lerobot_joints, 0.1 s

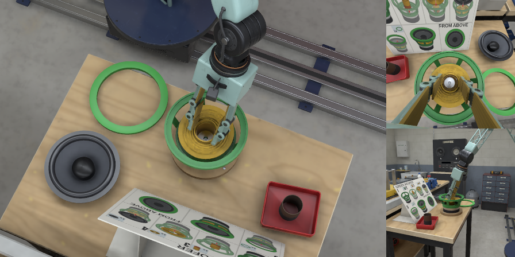R joints -41 40 101 -34 30 -99, 741 486 143, 35 -7 -93, -19 -98 0, 58. Torso joints 147. Camera 1277 687 1661, -32 -14 -94, -39 92 0
{"j1.pos": -40.7, "j2.pos": 39.7, "j3.pos": 101.4, "j4.pos": -34.5, "j5.pos": 30.0, "j6.pos": -99.3, "grip.pos": 33, "t1.pos": 147.0}

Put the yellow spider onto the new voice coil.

{"j1.pos": -41.7, "j2.pos": 39.7, "j3.pos": 103.3, "j4.pos": -42.4, "j5.pos": 28.4, "j6.pos": -90.9, "grip.pos": 27, "t1.pos": 147.0}
